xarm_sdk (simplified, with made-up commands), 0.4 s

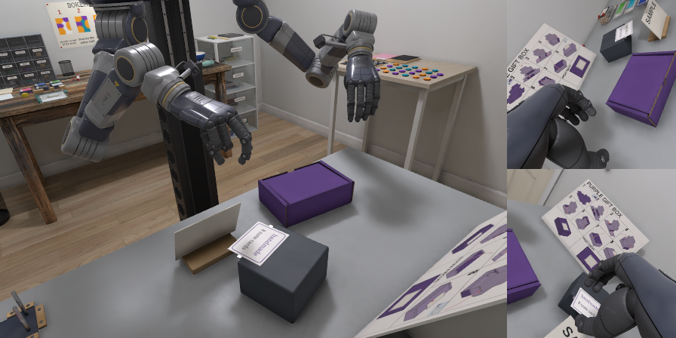R 546 -194 193, 27 13 -96, 86 42 30, 40, tips 15 19 124, 24 74 126, 6 74 125, -10 40 66, -22 40 59. L 528 178 178, 10 -10 -99, -70 70 -14, 50, tips 15 -14 124, 21 -79 125, 4 -79 125, -12 -80 121, -28 -82 109. Base. Camera 1013 -469 473, -71 50 -50, 59 80 -5
right.set_servo_cartesian([546.3, -193.8, 192.7, 162.8, 0.0, 116.3])
right.set_gripper_position(355)
right.move_thumb(15.0, 19.0, 124.5)
right.move_index(23.6, 74.1, 125.7)
right.move_middle(6.3, 74.1, 125.5)
right.move_ring(-9.9, 39.9, 65.6)
right.move_little(-21.7, 39.5, 59.1)
left.set_servo_cartesian([528.3, 178.4, 178.2, -172.1, -0.1, -135.4])
left.set_gripper_position(445)
left.move_thumb(14.7, -14.1, 124.0)
left.move_index(20.9, -79.2, 125.3)
left.move_middle(4.3, -79.5, 125.2)
left.move_ring(-12.3, -79.8, 121.4)
left.move_little(-27.8, -82.0, 109.3)
base.move(0.0, 0.0, 0.0)

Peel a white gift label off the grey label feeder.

right.set_servo_cartesian([610.0, -245.2, 186.2, 158.4, -0.2, 114.6])
right.set_gripper_position(353)
right.move_thumb(15.0, 19.2, 124.5)
right.move_index(23.6, 73.3, 125.2)
right.move_middle(6.3, 74.3, 125.5)
right.move_ring(-9.9, 39.9, 66.2)
right.move_little(-21.5, 39.6, 59.1)
left.set_servo_cartesian([528.4, 178.3, 178.3, -172.1, -0.1, -135.4])
left.set_gripper_position(444)
left.move_thumb(14.8, -14.0, 124.0)
left.move_index(20.9, -79.2, 125.2)
left.move_middle(4.4, -79.5, 125.1)
left.move_ring(-12.2, -80.0, 121.4)
left.move_little(-27.8, -82.1, 109.3)
base.move(0.0, -0.1, 0.0)
